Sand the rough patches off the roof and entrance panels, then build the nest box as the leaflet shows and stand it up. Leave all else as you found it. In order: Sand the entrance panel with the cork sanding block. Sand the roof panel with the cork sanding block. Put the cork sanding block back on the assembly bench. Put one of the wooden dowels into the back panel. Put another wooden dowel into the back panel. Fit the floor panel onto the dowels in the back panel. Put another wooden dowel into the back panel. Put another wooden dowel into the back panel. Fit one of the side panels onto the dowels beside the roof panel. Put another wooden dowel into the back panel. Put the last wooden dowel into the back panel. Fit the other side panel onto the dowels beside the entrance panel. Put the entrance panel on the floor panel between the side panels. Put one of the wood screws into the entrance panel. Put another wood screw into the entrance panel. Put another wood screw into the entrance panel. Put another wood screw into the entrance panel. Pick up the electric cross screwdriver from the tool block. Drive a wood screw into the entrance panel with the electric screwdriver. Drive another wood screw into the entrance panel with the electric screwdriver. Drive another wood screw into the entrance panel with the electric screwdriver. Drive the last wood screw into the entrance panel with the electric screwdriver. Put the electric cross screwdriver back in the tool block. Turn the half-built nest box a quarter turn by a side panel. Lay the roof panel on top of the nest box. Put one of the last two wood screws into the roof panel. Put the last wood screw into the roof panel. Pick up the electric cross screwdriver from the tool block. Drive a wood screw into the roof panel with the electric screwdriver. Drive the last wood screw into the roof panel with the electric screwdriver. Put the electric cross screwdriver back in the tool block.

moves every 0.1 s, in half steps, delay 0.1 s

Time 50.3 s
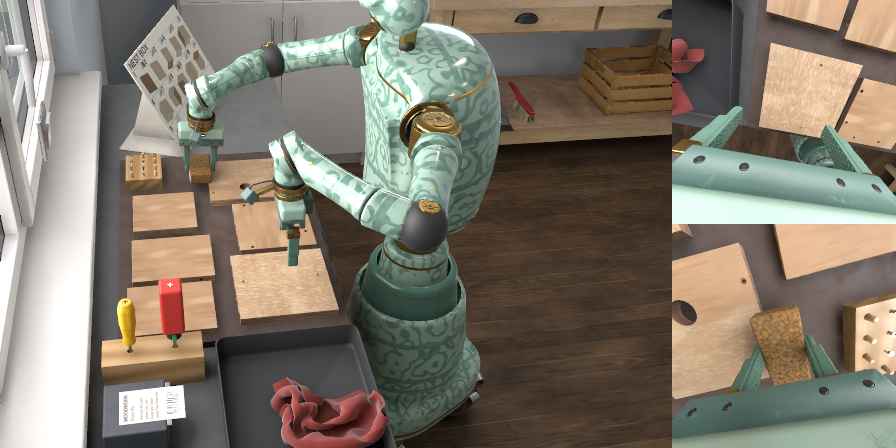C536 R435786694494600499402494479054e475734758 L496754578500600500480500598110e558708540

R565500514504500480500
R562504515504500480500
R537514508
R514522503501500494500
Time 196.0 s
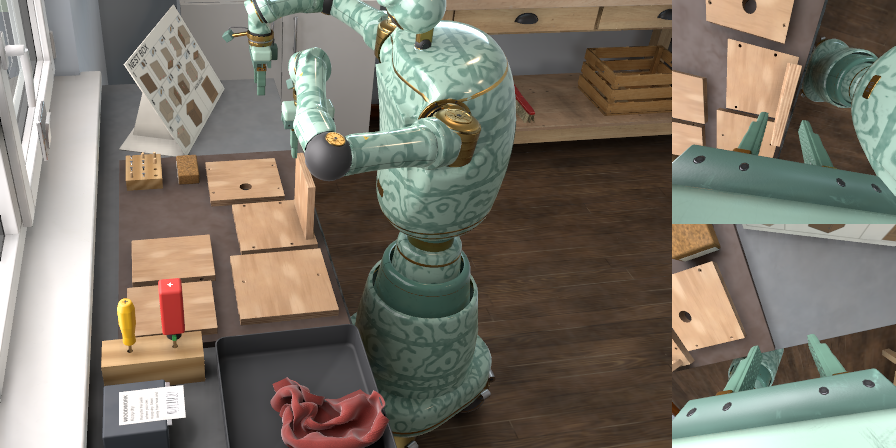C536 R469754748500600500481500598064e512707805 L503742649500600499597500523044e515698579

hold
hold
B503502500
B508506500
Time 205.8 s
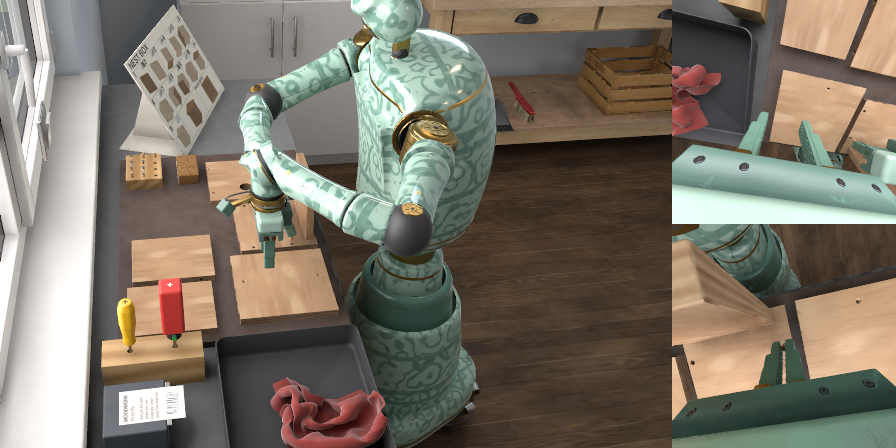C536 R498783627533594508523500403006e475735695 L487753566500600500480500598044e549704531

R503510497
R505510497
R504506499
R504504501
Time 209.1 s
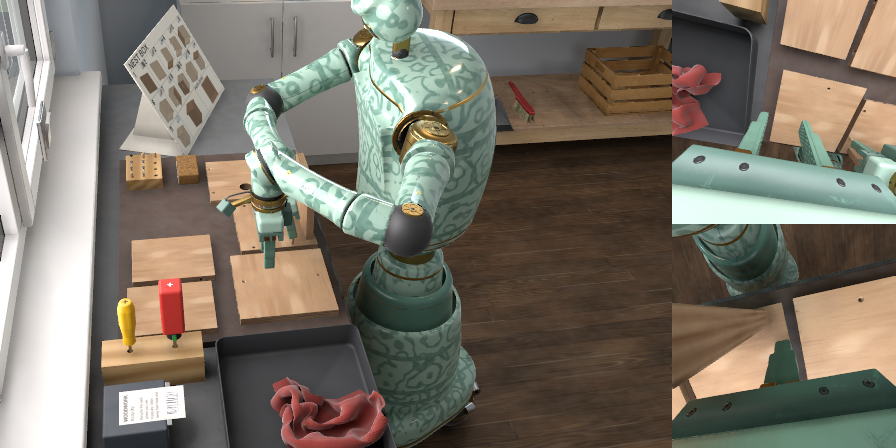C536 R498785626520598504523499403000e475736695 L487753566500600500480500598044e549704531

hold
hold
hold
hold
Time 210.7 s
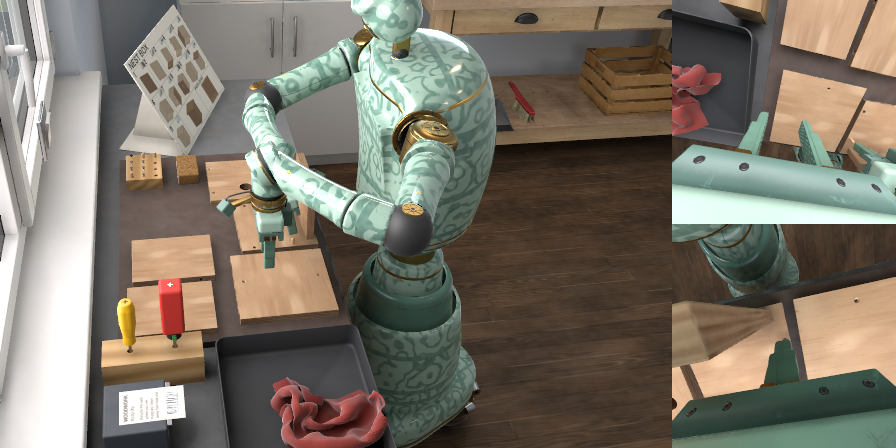C536 R498782626520598505523500403000e474733695 L487753566500600500480500598044e549704531

R455462537498544498500
R448486542498550498500
R445498545498554498500e482506576
R443500547499556496500
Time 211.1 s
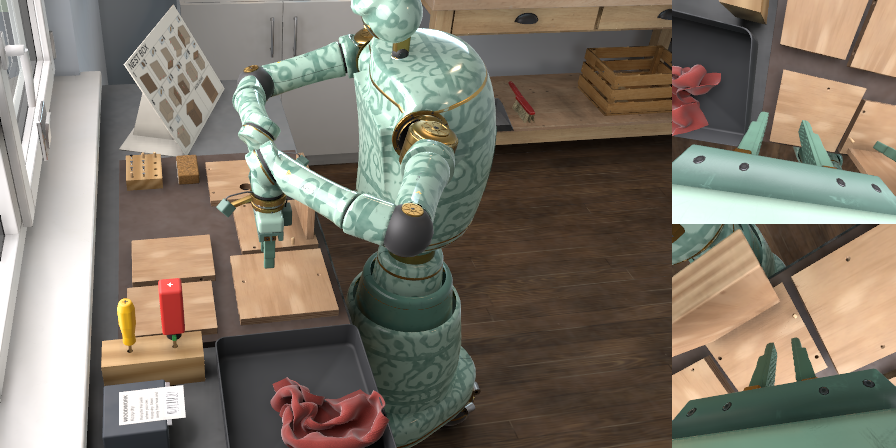C536 R488776634522598496490499401022e469729706 L487753566500600500480500598044e549704531

R442500549499556496500
R443500547498556498500
R443500545498556498500
R441500547498556498500
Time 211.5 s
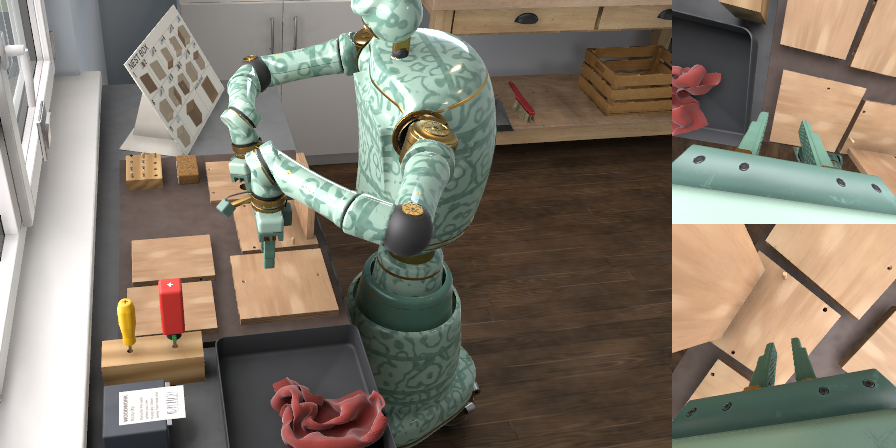C536 R475776646520597485446498416022e466729726 L487753566500600500480500598044e549704531

R441500547498554498500
R443500547498554498500
R440500549498556498500
R440500549498556498500
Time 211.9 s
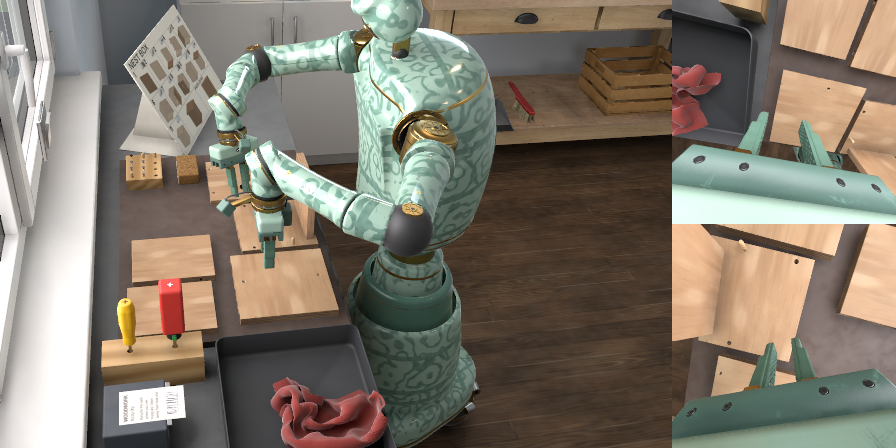C536 R464776654515596478420499440022e467728736 L487753566500600500480500598044e549704531

R440500549498554500500
R440500549498554500500
R438500548498556500500
R440500549498556500500
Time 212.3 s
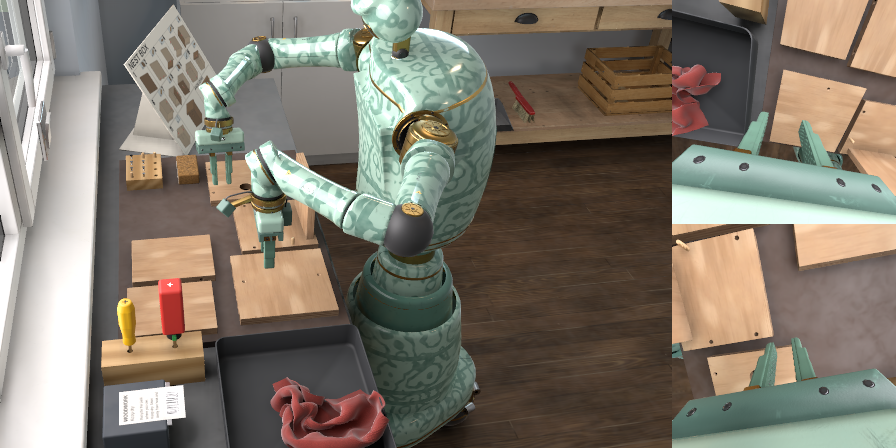C536 R452776665505596473403499476022e469727748 L487753566500600500480500598044e549704531

R440500550498556500500
R440498550496556499500
R438498550498556502500
R440500550498554502500
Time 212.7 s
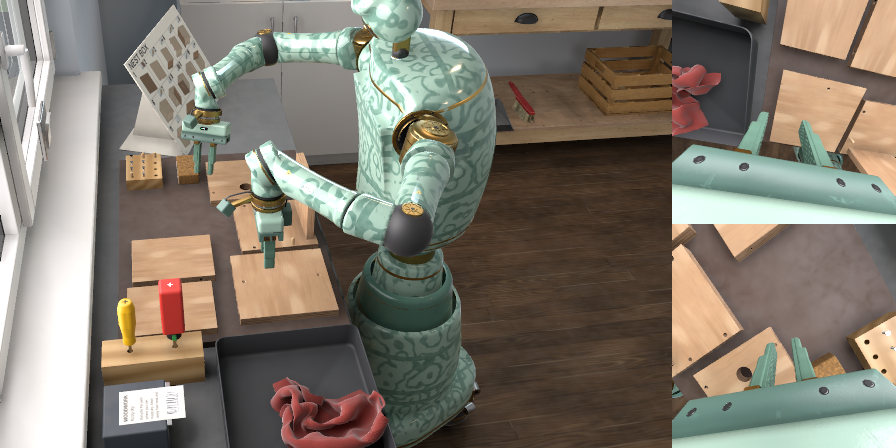C536 R439776675494596471402499518022e472726756 L487753566500600500480500598044e549704531

R440500552498554502500
R440500552498556502500
R440500552498556502500
R442500551498554502500
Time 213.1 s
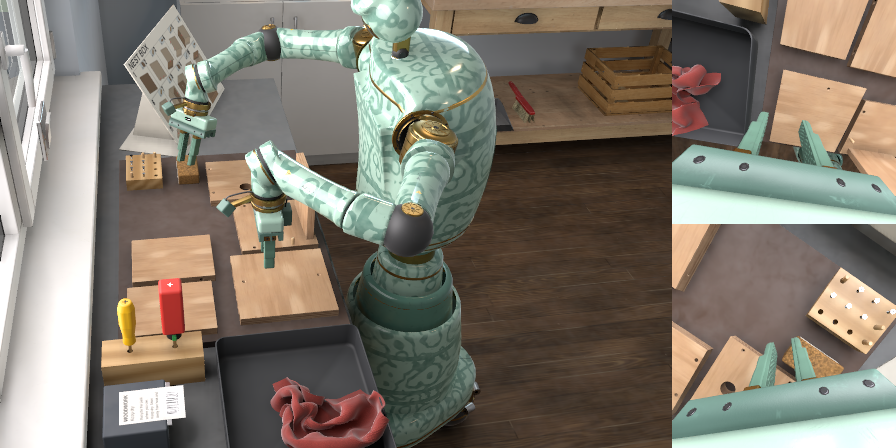C536 R425777687480595476420499559022e474724762 L487753566500600500480500598044e549704531

R442500553498554502500
R442500553498556502500
R442500553498556502500
R444502551498556502500
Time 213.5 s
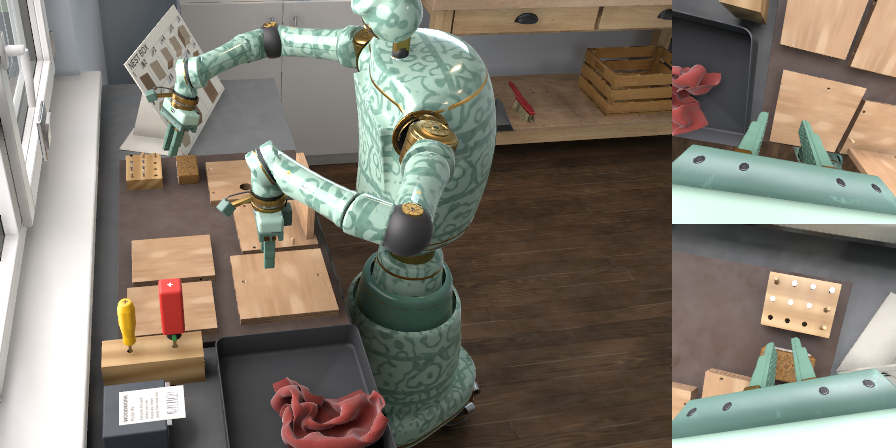C536 R414777697472595483445499584022e475724763 L487753566500600500480500598044e549704531

R446512550498550502500
R454524543498544502500
R474520527498526502500
R492508509500510502500
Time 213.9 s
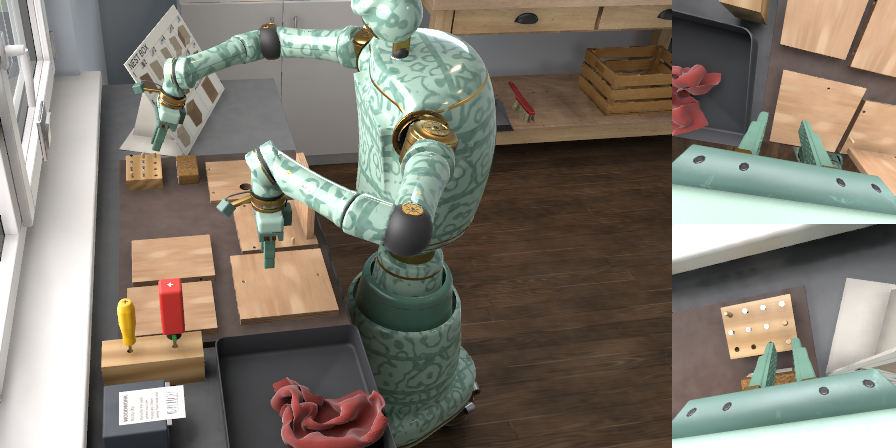C536 R403781707467594492478501598022e474724761 L487753566500600500480500598044e549704531

hold
hold
hold
hold
hold
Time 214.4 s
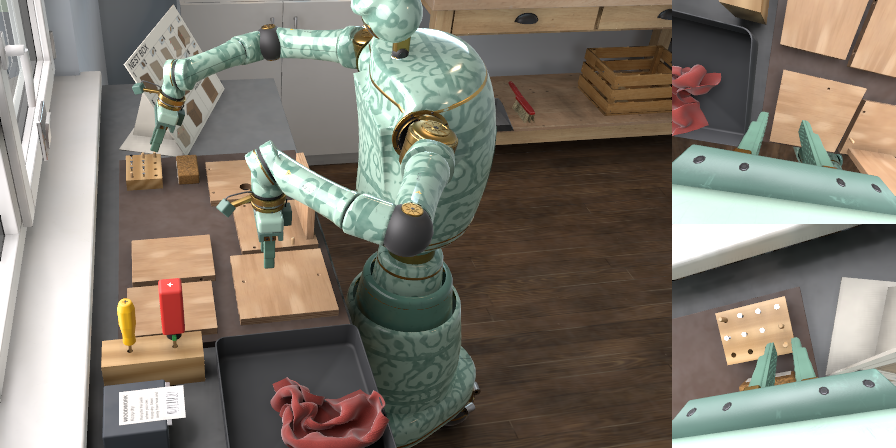C536 R403781707466594492479500598022e474724761 L487753566500600500480500598044e549704531

R500498498
hold
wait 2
R502514502
R502528502
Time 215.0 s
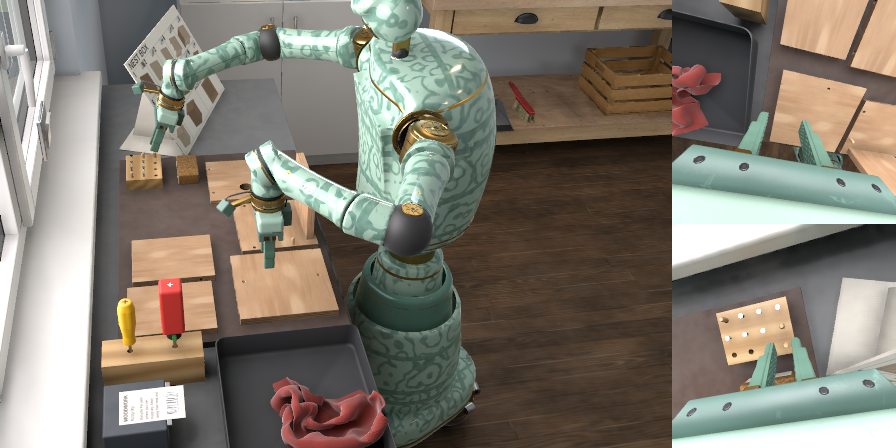C536 R403781707466594492478500598022e474725761 L487753566500600500480500598044e549704531

R502530502
R502522502
R502512502
hold
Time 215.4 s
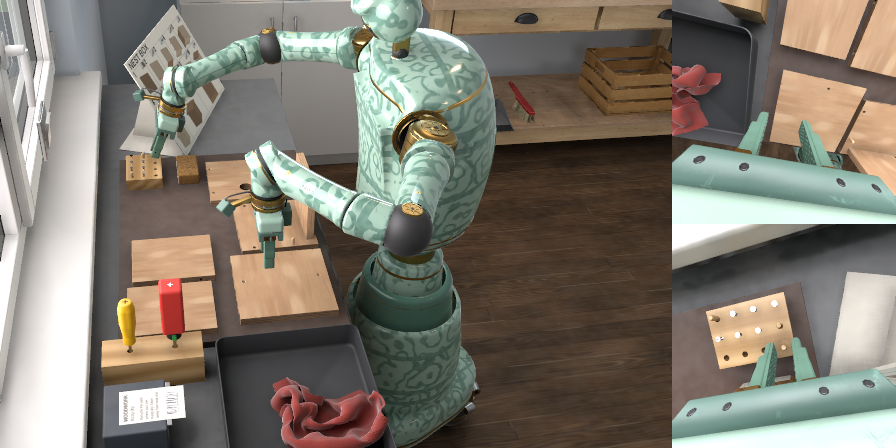C536 R403786707467594492478500598022e474727761 L487753566500600500480500598044e549704531

hold
R500498500500500500478
hold
hold
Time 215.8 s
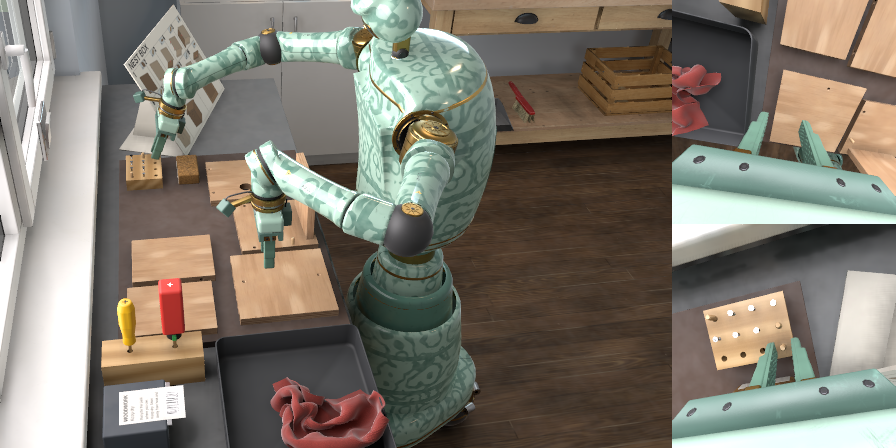C536 R403787707466594492478500598007e474727760 L487753566500600500480500598044e549704531

R502500500
hold
hold
R502488500
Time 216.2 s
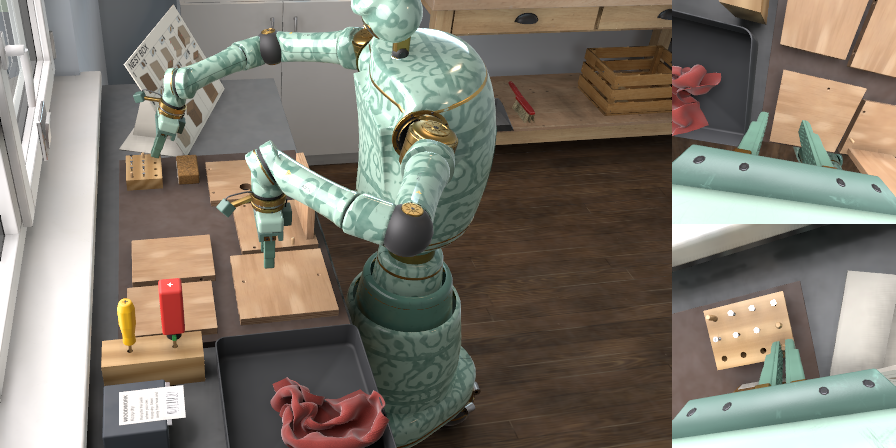C536 R403787707466594492478500598006e474727760 L487753566500600500480500598044e549704531

R502476500
R500468500
R505468495500498498500
R522462472500486498500
